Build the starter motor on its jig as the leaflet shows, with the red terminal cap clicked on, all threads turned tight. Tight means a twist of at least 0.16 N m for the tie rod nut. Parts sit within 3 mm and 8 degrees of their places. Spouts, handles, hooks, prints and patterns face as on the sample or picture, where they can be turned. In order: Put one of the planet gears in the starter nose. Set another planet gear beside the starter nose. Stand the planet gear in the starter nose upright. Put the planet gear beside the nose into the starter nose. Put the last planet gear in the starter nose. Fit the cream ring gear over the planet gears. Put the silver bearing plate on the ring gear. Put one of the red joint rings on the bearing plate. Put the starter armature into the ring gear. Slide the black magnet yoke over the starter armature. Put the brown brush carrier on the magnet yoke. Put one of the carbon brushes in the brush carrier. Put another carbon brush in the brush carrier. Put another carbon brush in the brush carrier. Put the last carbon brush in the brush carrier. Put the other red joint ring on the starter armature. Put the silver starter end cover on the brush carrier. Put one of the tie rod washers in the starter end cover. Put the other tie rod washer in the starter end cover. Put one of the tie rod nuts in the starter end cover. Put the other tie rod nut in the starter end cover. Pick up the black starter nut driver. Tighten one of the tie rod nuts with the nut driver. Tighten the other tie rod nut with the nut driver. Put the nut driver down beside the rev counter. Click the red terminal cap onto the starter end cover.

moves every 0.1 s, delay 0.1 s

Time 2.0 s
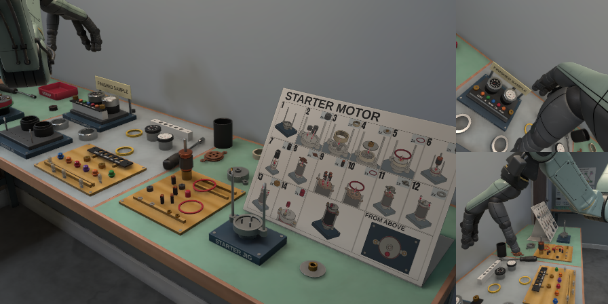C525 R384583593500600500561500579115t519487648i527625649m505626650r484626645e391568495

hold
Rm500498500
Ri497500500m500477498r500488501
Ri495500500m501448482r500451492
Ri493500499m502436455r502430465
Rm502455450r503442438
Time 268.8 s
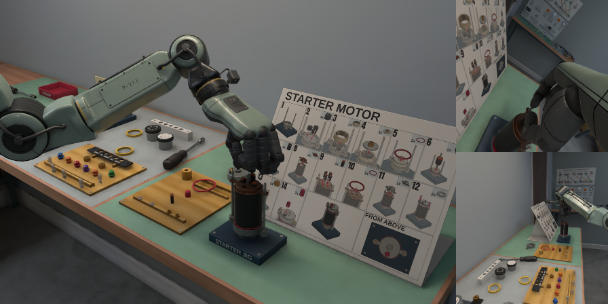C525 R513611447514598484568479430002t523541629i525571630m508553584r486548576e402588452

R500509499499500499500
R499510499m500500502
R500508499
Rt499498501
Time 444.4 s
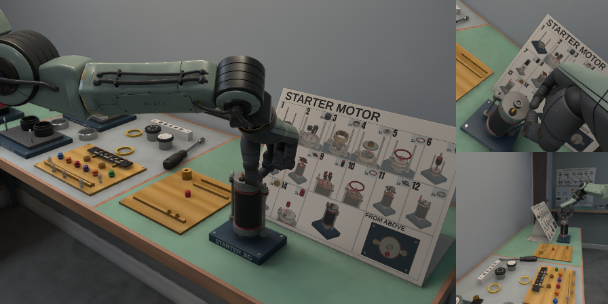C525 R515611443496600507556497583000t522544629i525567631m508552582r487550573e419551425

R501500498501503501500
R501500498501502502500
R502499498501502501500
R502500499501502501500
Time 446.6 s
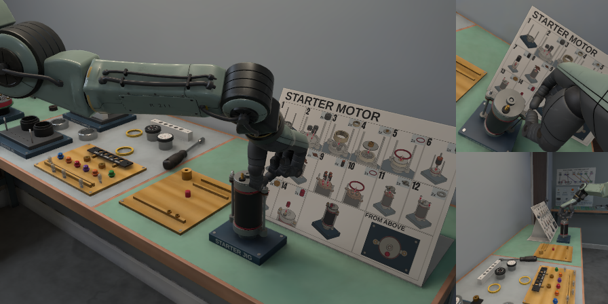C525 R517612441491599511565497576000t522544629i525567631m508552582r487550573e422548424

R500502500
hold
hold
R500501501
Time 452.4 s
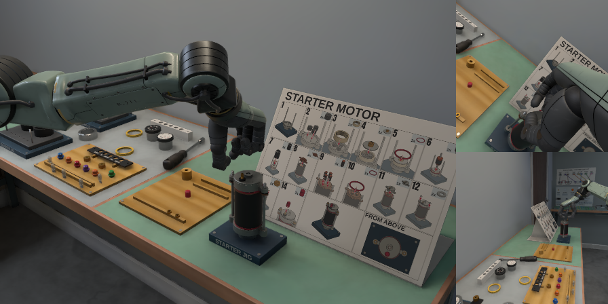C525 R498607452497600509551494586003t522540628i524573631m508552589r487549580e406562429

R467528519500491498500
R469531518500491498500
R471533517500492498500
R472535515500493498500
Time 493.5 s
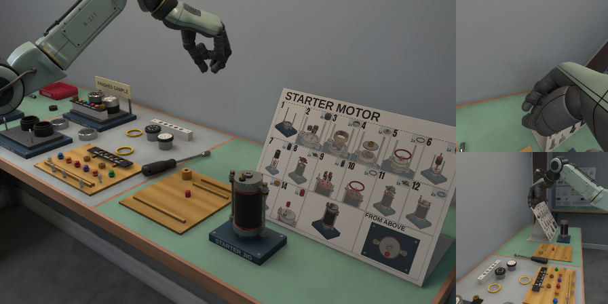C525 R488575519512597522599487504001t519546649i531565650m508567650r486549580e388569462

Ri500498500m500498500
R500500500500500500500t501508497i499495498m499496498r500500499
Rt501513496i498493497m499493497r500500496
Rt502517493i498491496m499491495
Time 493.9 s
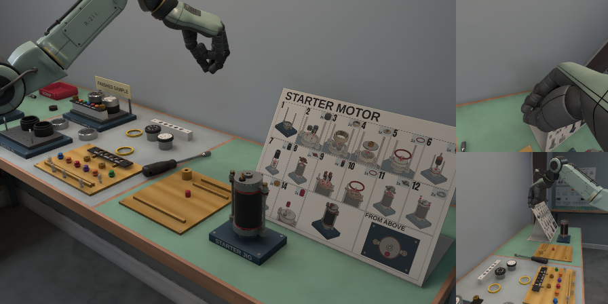C525 R487576520512597522599487504000t519550648i531562650m508563649r486549579e388569463

R499500500500501500500t502513495i499494497m500494497
R495502502499504500500t501501498i500504500m500504499r500500501
R490505503498507501500t500484501i500517501m501518502r500500503
R484509504498511502500t500479501i501525502m500523501r500500504
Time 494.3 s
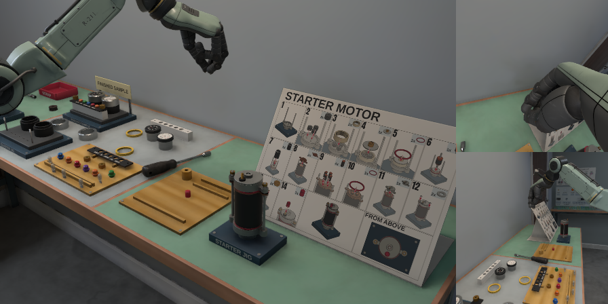C525 R486576520513597520599487500000t520551647i531564650m508564648r486549577e387570463

R479512504497515503500t500477502i500517501m500517501
R477515504496517503500i500509500m500509500r500500501
R476519505496518503500t500494500i499502499m500503500
R476525505496518504500
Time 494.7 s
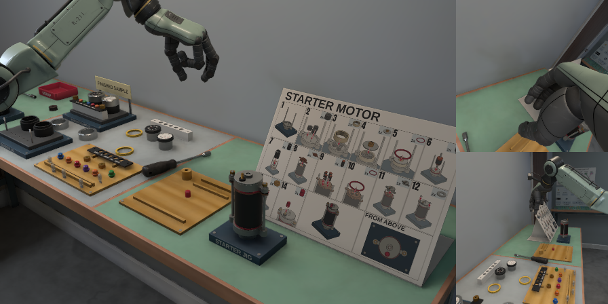C525 R477582521513598513597490477039t520528649i531585651m508585650r486549580e383571466

R477529505497518504500
R477534504497518504500
R477538504497517505500
R477540504498517505500
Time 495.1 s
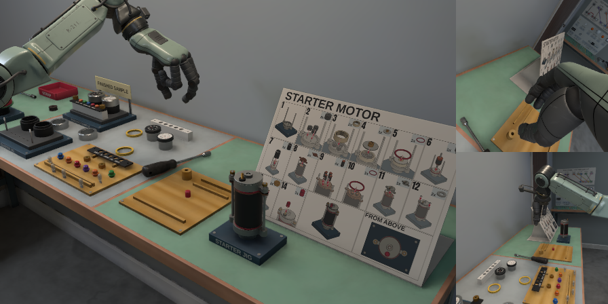C525 R466596523510599506587494452040t520527649i531585650m508586650r486549580e378571470

R478542503498516504500
R480544503498515504500
R482544502499514504500
R483541502499513504500
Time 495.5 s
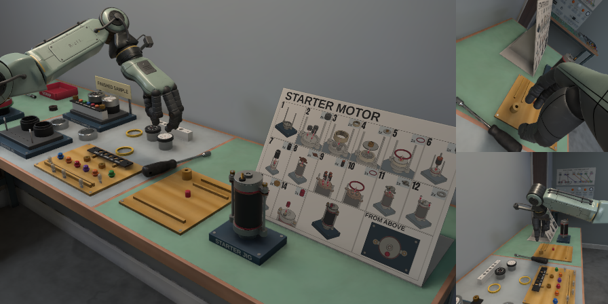C525 R456618524504600501572497430040t520527649i531585650m508586650r486549580e376570474

R485536502500511504500
R489527501500508503500
R494517500500505502500
R497507500
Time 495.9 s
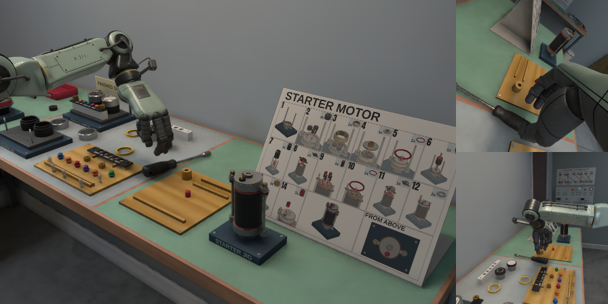C525 R451630524500600500562500422040t520527649i531585650m508586650r486549580e377568477

R499501500
hold
hold
R501506498500499500500
R502514497
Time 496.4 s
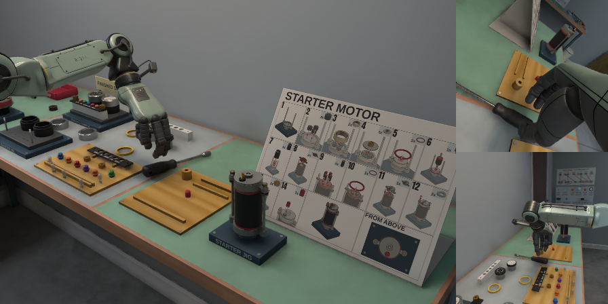C525 R450630525500600500562500421040t520527649i531585650m508586650r486549580e377568477

R502519497500499500500
R501521498500498500500
R500519499
R500515500
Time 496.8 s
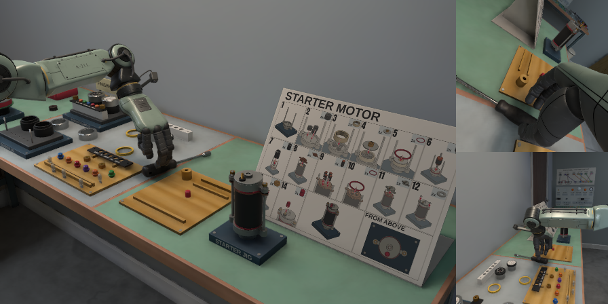C525 R451639523500600500564500423040t520527649i531585650m508586650r486549580e377568477

R500511500
R500509500
R500506500
hold
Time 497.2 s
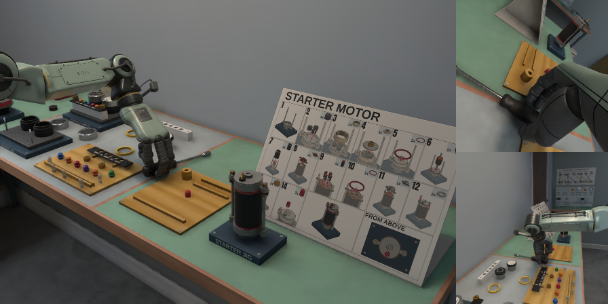C525 R451644523500600500564500423040t520527649i531585650m508586650r486549580e378568477

hold
hold
Rt500504500i500496500m500496500
Rt500508500i500492500m500493500
Rt500511500i500490500m500490500
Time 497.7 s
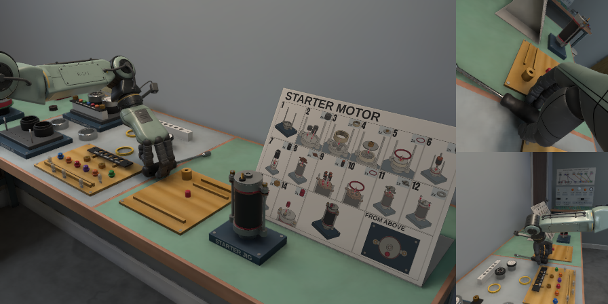C525 R451644523500600500564500423038t520528649i531585650m508585650r486549580e378568477

Rt500504500i500494500m500495500
Rt500498500i500499500m500495500
Rt500503499i500497499m500499499r500500499
Rt500507498m500499499r500500496
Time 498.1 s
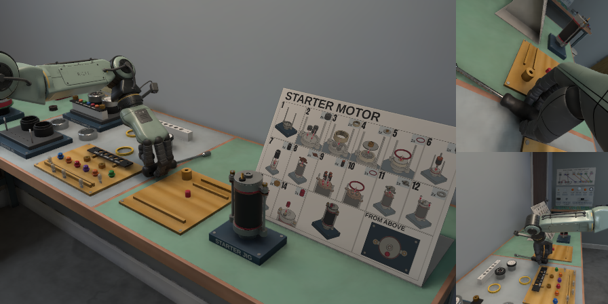C525 R451644523500600500564500423026t520532649i531577650m508576650r486549580e378568477

hold
Ri499497499m500498499r500500496
Ri499496499r500500497
Rr500500497
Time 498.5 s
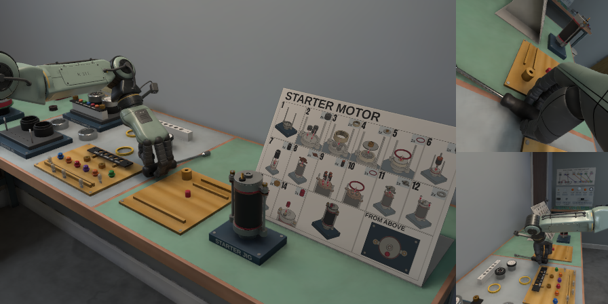C525 R451644523500600500564500423024t519534648i531577650m508578650r486549575e378568477

hold
Rt501505499r500501498
R500496500
R502489501499500501500
R503484502499500502500
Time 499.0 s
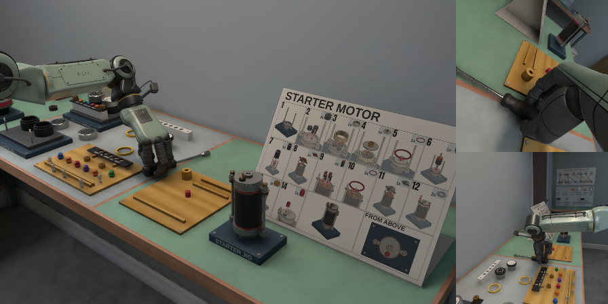C525 R451643523500600499564500423024t519534648i531577650m508577650r486550572e378568477

R504481504499500502500
R505481504499500502500
R505481504498500502500
R505481504
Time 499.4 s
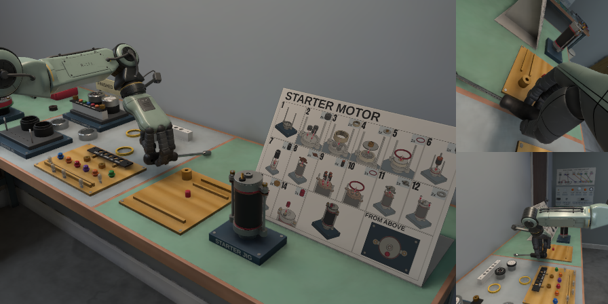C525 R453636525497600498564500423024t519534648i531577650m508577649r486550572e380567479

R506481505499500501500
R506481505
R507482505
R508483506
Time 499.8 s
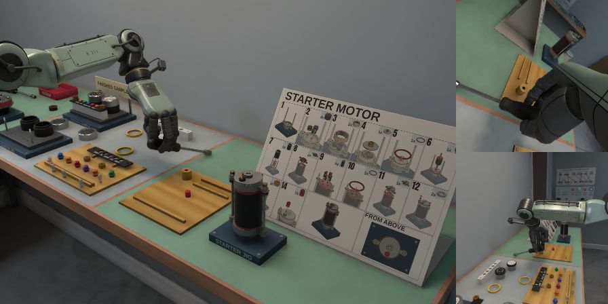C525 R455627527495600496564500423024t519534648i531577650m508577649r486550572e383564482

R508483507
R508484506501500498500
R509484507503500497500
R509484507504500496500
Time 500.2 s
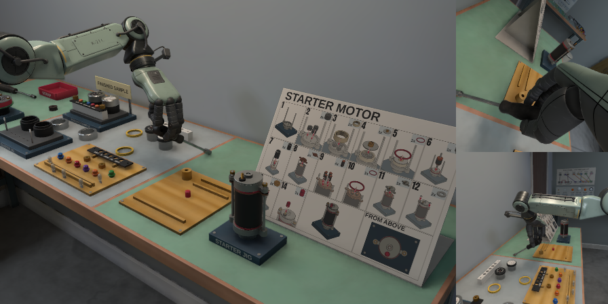C525 R459621529496600497564500423024t519534648i531577650m508577649r486550572e385562484

R509485507504500495500
R509487507504500494500
R509489507505500494500
R508490507505500494500
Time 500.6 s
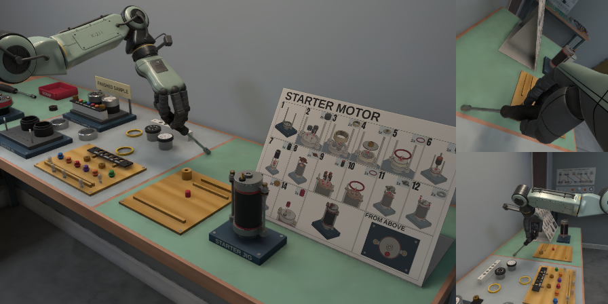C525 R464614534504600504564500423024t520534648i531577650m508577649r486550572e385562485

R508491507505500494500
R508491507505500494500
R508492506505500494500
R508493506505500494500
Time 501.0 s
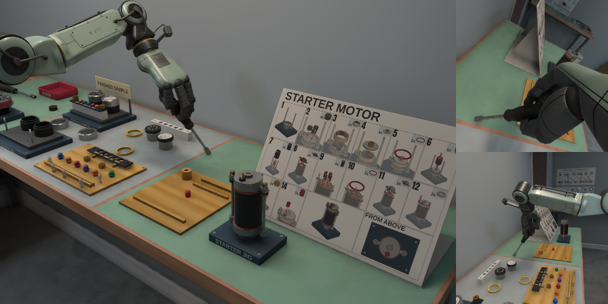C525 R468610537513599511564500423023t520534648i531577650m508576649r486550572e384562484

R507494506504500494500
R507495506504500494500
R507495506505500494500
R506496505505500494500
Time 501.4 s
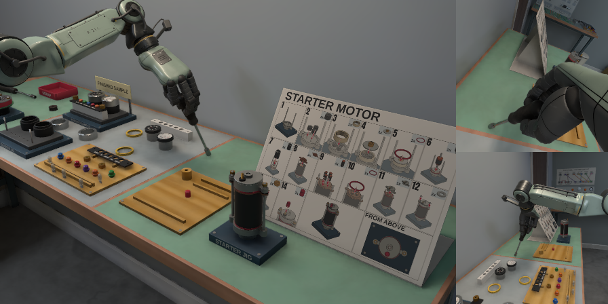C525 R471607540520596517564500423023t519535648i531577650m508576649r486550572e384563483

R505496504504500495500i500496499m500500501r500501499
R503497503503500497500
hold
R501500500m500499499
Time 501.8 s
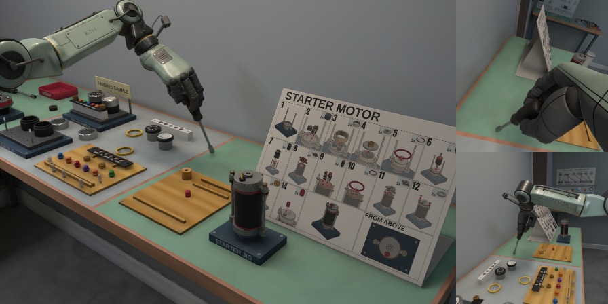C525 R473606542527594523564500423023t519535648i531576650m508576650r486551571e383564482

hold
hold
Rt502509498i499494498m500497499
Rt503514497i498491498m500495499r500500499
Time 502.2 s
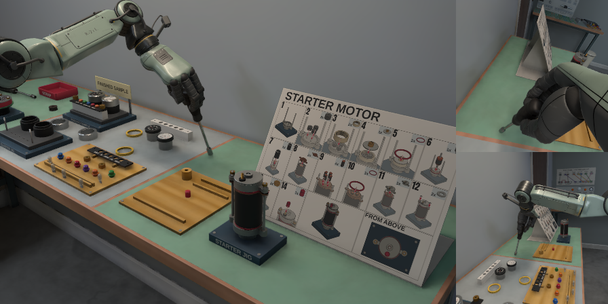C525 R474606542527594523564500423022t519535648i531576650m508575649r486551571e383564482

Rt503515496i498491497m500495498r500500498
Ri498490497r500501498
Rm500495498r500501498
hold
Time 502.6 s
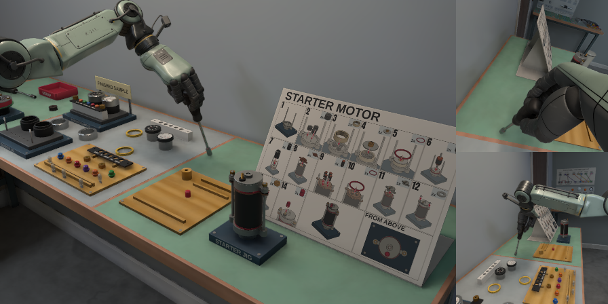C525 R474606542527594523564500423020t520536648i531576650m508574649r486551569e383564482

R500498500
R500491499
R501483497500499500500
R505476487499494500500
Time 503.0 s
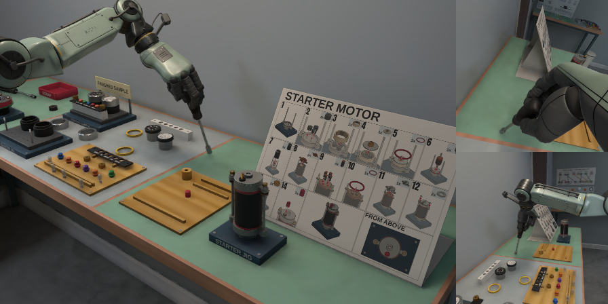C525 R474603542527594523564500423020t520536648i531576650m508574649r486552568e383564483

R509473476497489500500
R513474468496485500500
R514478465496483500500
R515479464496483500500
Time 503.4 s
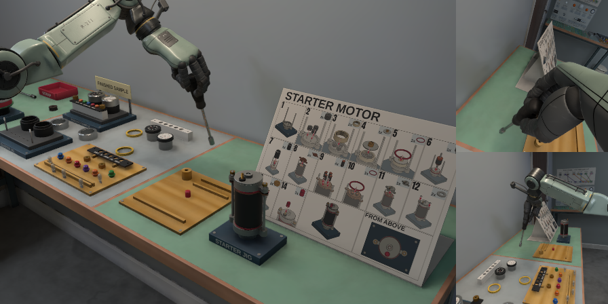C525 R478592531523595523577497436020t520536648i531576650m508574649r486552568e383567476

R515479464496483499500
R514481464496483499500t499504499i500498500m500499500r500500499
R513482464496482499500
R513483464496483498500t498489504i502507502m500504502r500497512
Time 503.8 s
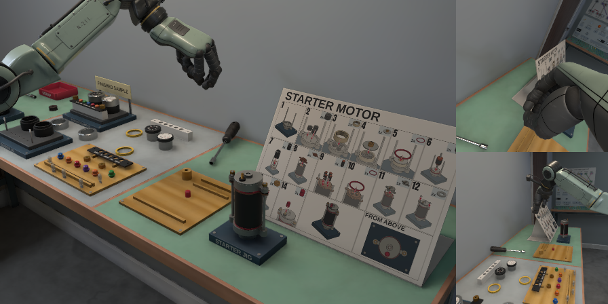C525 R485582513516596523592493462000t521550644i529567648m508569647r486552567e384571463

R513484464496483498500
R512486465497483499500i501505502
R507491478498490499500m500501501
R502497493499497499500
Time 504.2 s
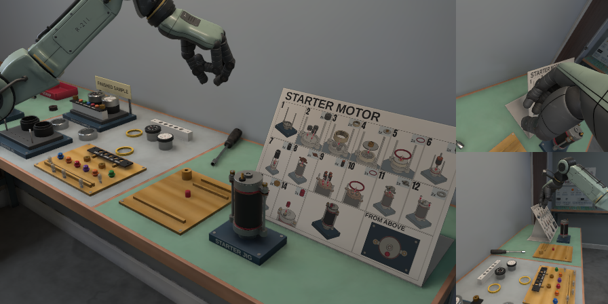C525 R490577500514597522598490483015t520539648i531574650m508573649r486549579e386572457

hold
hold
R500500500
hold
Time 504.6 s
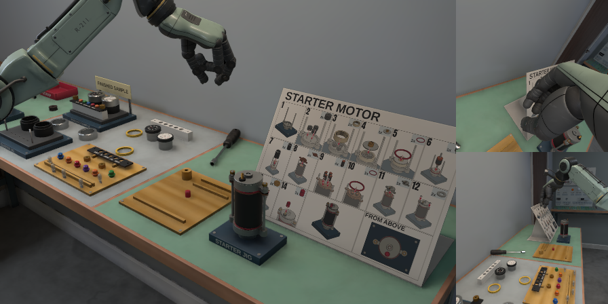C525 R489577500514597521598489484016t520539648i531573650m508574650r486549580e386572456

hold
hold
R500504508499501500500t500499500i500501500m500501500
R501508517498502501500t500495500i500505500m500505500
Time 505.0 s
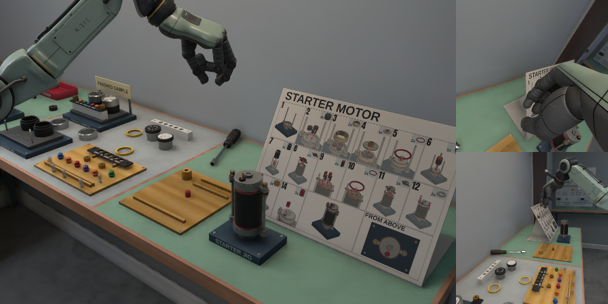C525 R490577499514597521598489484016t520539648i531573650m508574650r486549580e386572456

R502513527497503502500t500494500i500506500m500506500
R503518535496504503500
R504522540495504504500
R504522542495504504500
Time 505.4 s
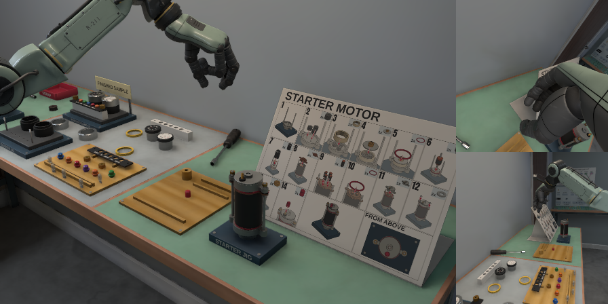C525 R491583512511598516598492479027t520533648i531579650m508579650r486549580e388569462

R503522543496505503500
R503522542496505503500
R503521540496504503500
R504519537496504503500
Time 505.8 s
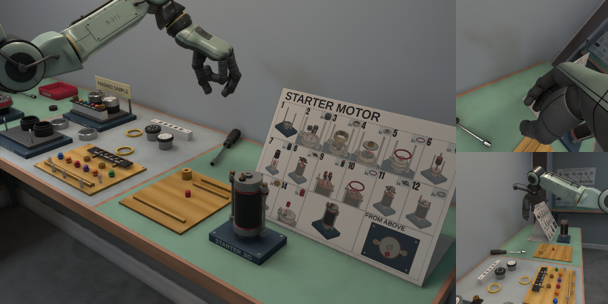C525 R492595533506600507596496472028t520533648i531579650m508580650r486549580e395560478

R503518534496504503500
R503516531497503503500
R503514527498502502500
R501510521499502502500
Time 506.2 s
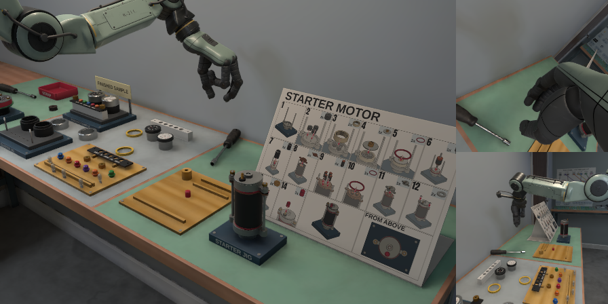C525 R493602545501600501595499468028t520533648i531579650m508580650r486549580e400551488

R501507514499502501500
R500503507
R500501502
R500500499
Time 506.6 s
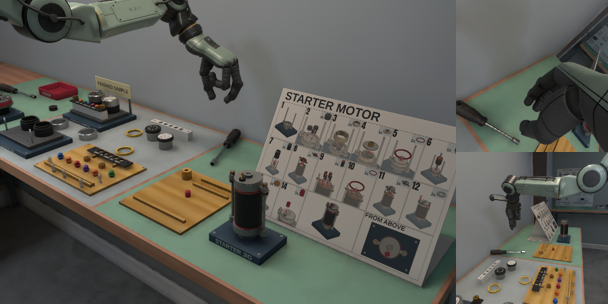C525 R493604550500600500594500466028t520533648i531579650m508580650r486549580e403543495

hold
hold
R500505500e500504500
R500512500e500511500
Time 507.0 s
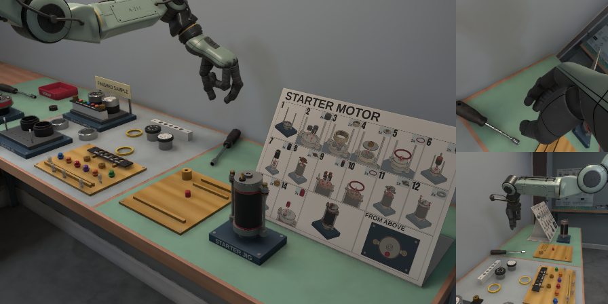C525 R493605550500600500594500466028t520533648i531579650m508580650r486549580e403544495

R500518500e500518500
R500523500e500521500
R500526500e500521500
R500523500e500520500
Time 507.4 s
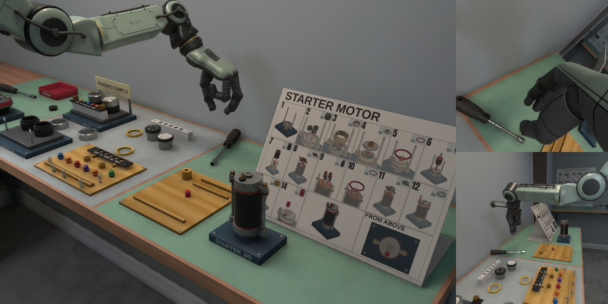C525 R493615550500600500594500466028t520533648i531579650m508580650r486549580e403552495

R500519500e500520500
R500518500e500520500
R500520499e500520500
R500519500e500520500
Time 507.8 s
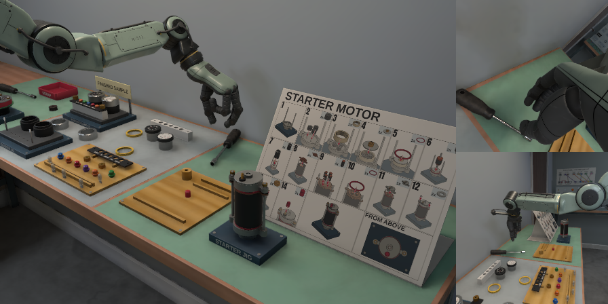C525 R493623550500600500594500466028t520533648i531579650m508580650r486549580e403559495

R500520500e500520500
R500519500e500520500
R500516500e500520500
R500510500e500518500
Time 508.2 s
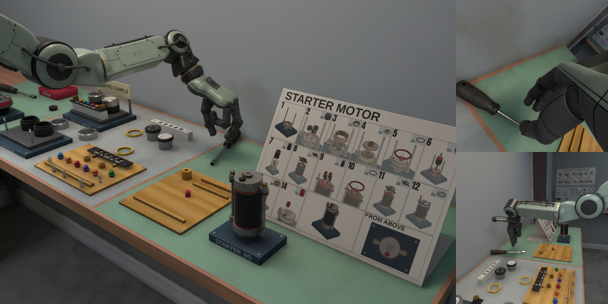C525 R493632550500600500594500466028t520533648i531579650m508580650r486549580e403568495

hold
hold
hold
hold
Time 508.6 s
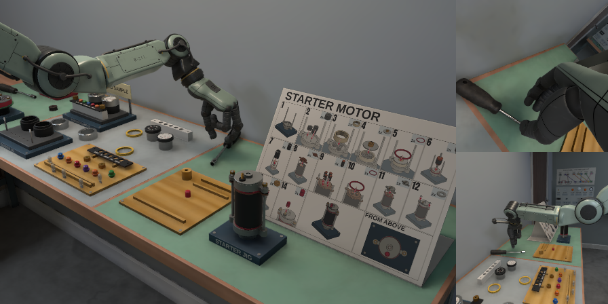C525 R493633550500600500594500466028t520533648i531579650m508580650r486549580e403572495

hold
R500508500t500502501i500497500m500498500
R501515501t500502500m500499500
R501518502500499501500t500507499i499495499m500496499r500500498
R501517503t500501500i500499500m500499500r500499500
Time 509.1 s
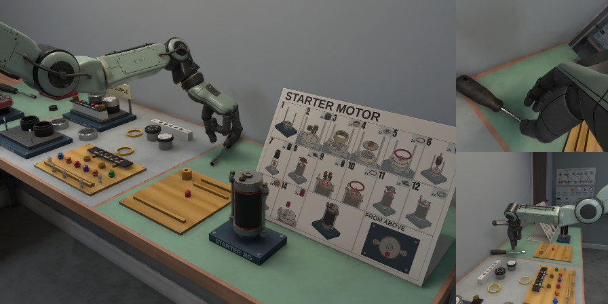C525 R494636550500600500594500466025t520534649i531577650m508578650r486549580e404571495

R501515502i500501500m500499500r500500501
R500511501r500500501
R500508500
R500508500
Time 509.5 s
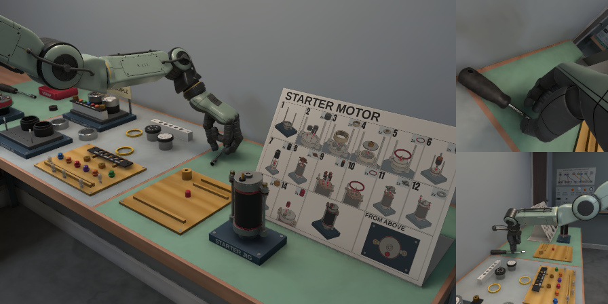C525 R494643551499600500594501467022t520536649i531577650m508577650r486548580e405568497

R501505500
hold
hold
hold
hold
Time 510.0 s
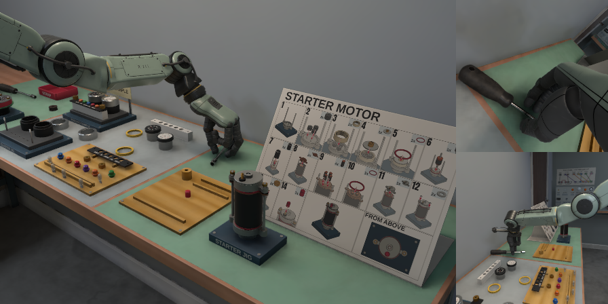C525 R494645551499600500594501467023t520535649i531577650m508577650r486548580e406567497

hold
R499501499
hold
Rt499501500
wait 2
Rt499504500i500496500m500497500
Rt499506500i500495500m500496500
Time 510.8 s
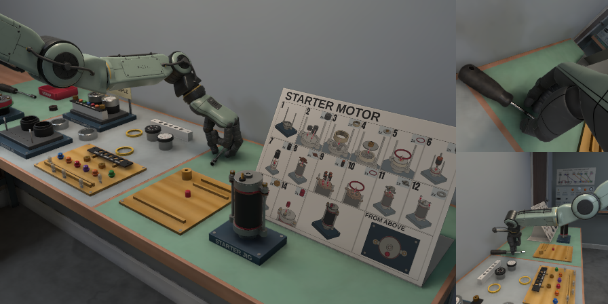C525 R494645551499600500594501467022t520536649i531577650m508577650r486548580e406568497

Ri500494500m500495500
Rt500506500i500494500m500495500
R501502500t500506500i500494500m500495500
Rt500506499i500494499m500495500
